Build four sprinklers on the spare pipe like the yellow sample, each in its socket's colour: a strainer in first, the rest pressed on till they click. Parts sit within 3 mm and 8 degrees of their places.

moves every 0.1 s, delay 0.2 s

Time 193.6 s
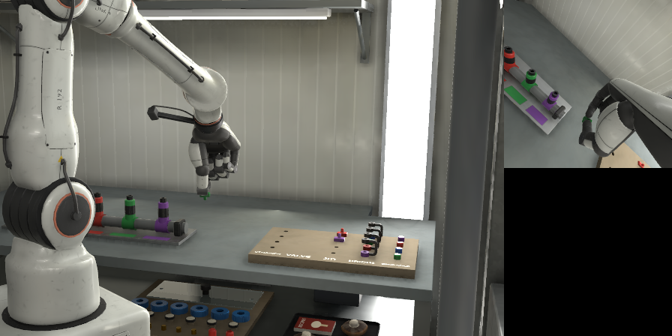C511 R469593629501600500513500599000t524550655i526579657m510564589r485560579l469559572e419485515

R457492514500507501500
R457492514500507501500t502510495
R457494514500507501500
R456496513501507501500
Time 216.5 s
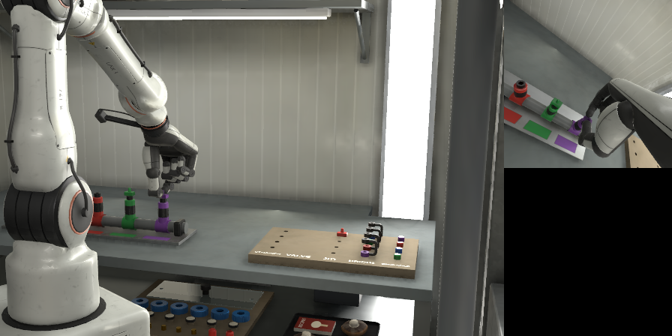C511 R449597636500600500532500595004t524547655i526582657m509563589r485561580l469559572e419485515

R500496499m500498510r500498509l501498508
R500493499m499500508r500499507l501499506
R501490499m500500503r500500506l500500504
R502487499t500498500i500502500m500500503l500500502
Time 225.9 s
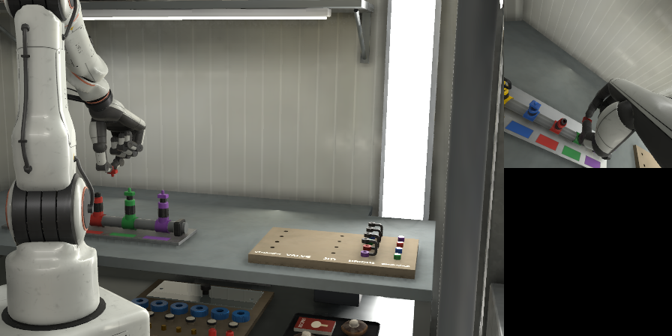C511 R412586648502600500533500594001t524550655i526579657m509564590r486561580l469559572e418485519

R492507501
hold
R501499499501500501500
hold
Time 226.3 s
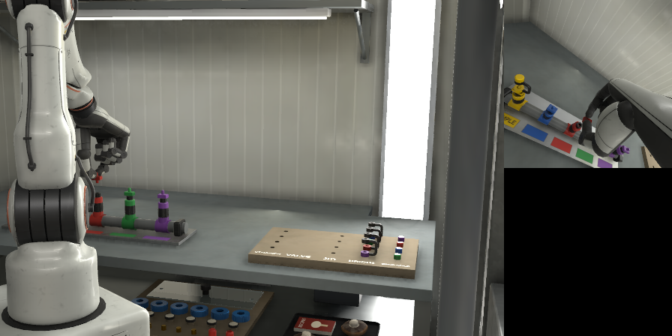C511 R407589649501600500533500594001t524550655i526579657m509564590r486561580l469559572e417485522

hold
R500499499
hold
R501499499
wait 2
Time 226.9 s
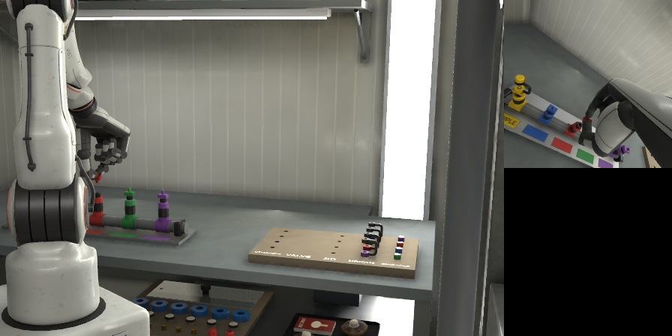C511 R407589649500600500533500594001t524550655i526579657m509564590r486561580l469559572e417485521

R501499499
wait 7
R500500499
R500502499
R500503499
R499503499
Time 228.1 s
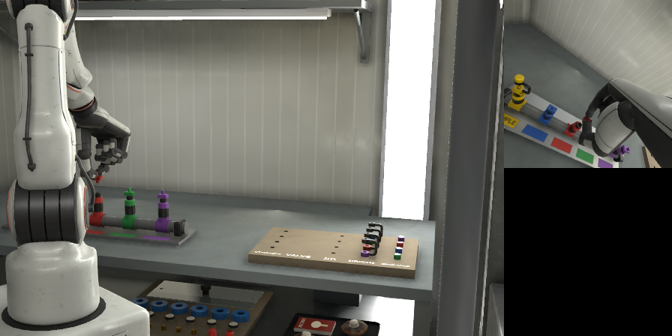C511 R407589649500600500533500594001t524550655i526579657m509564590r486561580l469559572e417485521

R499503499500501500500
R499503499
R500503499
R501504499
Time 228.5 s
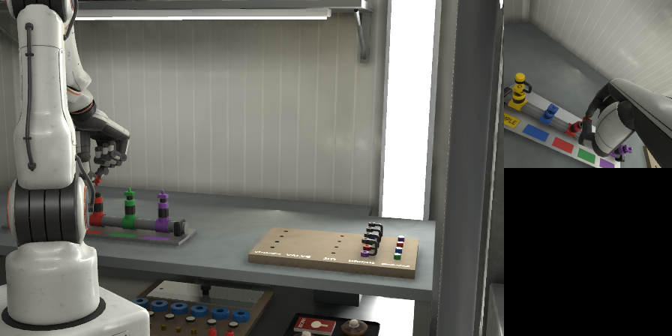C511 R407591649500600500534500594001t524550655i526579657m509564590r486561580l469559572e417485522

R501505499
R500505499t502510496m500500499
R500504499
R501504499
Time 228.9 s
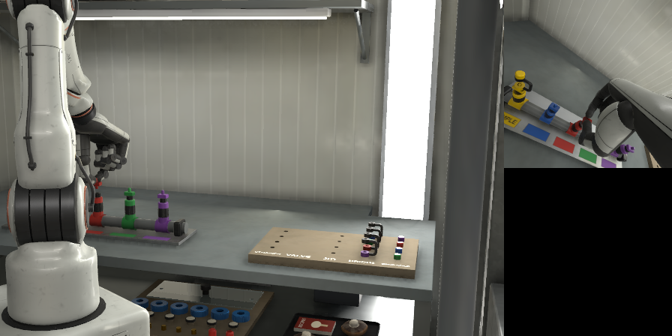C511 R407593649500600500534500594001t524550655i526579657m509564589r486561580l469559572e417485523

R501504499
R501504499
R500504499
R501503499
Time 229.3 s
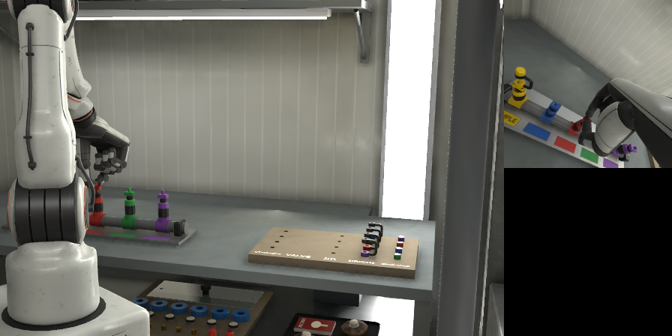C511 R407595649500600500534500594001t525550655i526579657m509564589r486561580l469559572e417486524

R501502499
R501501499
R500501499
hold
